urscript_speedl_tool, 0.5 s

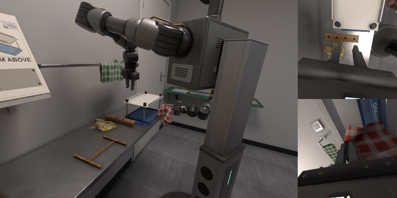R 161 366 1107, -93 0 37, -6 99 -16, 8. L -112 204 960, -3 95 33, 81 21 -54, 31. Base. Camera 487, 2 28 96, 100 -7 0

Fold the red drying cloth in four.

speedl(in_tool([0.001, 0.012, 0.003, 0.00, 0.00, 0.00]), a=5) # right
rq_move(248) # right
speedl(in_tool([0.000, 0.000, 0.000, 0.00, 0.00, 0.00]), a=5) # left
rq_move(184) # left
set_base([0.000, 0.000, 0.000])
